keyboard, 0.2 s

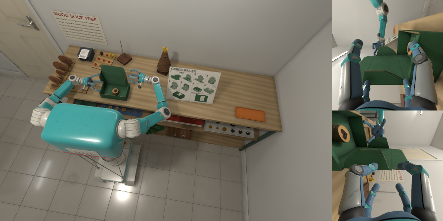R -233 1176 898, -96 3 28, 18 -71 68, 59, tips 0 -36 123, 37 0 123, 0 36 123, -37 0 123. L -510 1250 864, 99 -2 -12, -7 71 -70, 125, tips 0 66 125, 73 0 123, 0 -72 123, -67 0 125. Base. Camera 2176, 4 90 44, 100 -5 0

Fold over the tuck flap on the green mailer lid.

R> s1 x1 L> thumb 0 3 -1 ring -3 0 -1
